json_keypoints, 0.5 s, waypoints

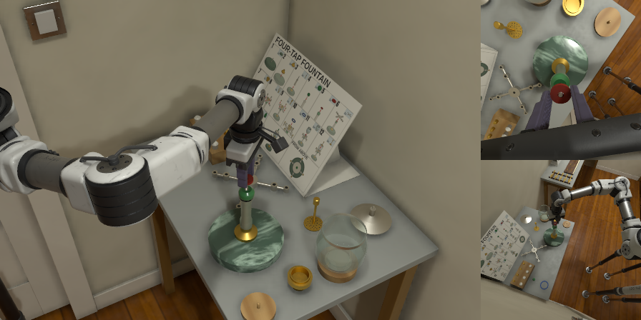R 705 -151 234, 0 -1 -100, -80 -61 0, 31. Base. Camera 251 -873 1063, 38 63 -67, 85 -52 0
{"arm": {"points": [704.6, -150.1, 353.8, 725.0, -135.9, 233.7, 684.6, -166.6, 233.9]}, "base": [0.0, 0.0, 0.000]}

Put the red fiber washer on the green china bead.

{"arm": {"points": [704.4, -150.2, 324.9, 712.4, -145.4, 204.9, 696.5, -157.5, 205.0]}}
